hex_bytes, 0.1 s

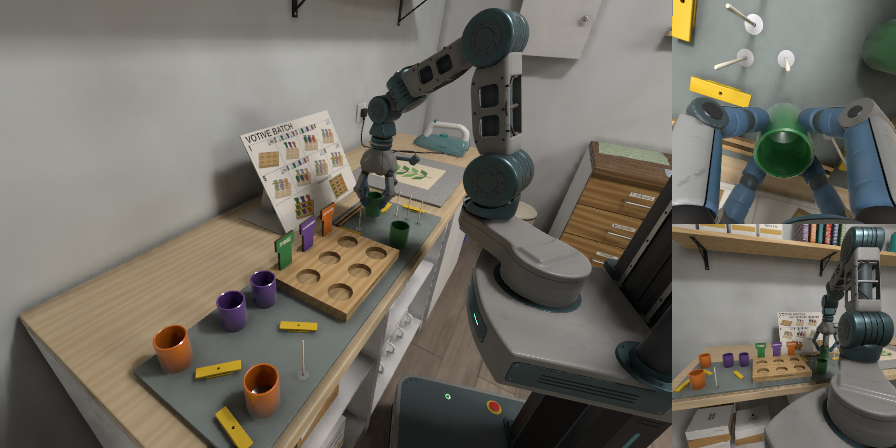R 136 437 875, 0 100 0, -84 0 -54, 47, tips 0 -32 157, 32 0 157, 0 33 157, -33 0 157. Camera 520, 2 52 86, 100 -5 0

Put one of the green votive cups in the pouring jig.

8198216F37FF7F881CCCD800800800800800800800800800800800800
